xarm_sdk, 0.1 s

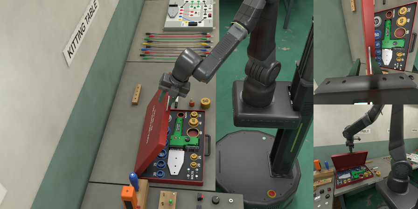R 468 263 302, 43 0 -90, -90 1 -43, 32. Base. Camera 313 1118 1191, 15 -68 -72, -99 -12 -9
arm.set_servo_cartesian([467.8, 263.2, 302.1, -154.6, 0.1, -90.3])
arm.set_gripper_position(250)
base.move(0.0, 0.0, 0.0)

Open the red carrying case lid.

arm.set_servo_cartesian([507.5, 262.8, 315.6, -160.5, -0.1, -90.3])
arm.set_gripper_position(248)
base.move(-0.1, 0.1, 0.0)
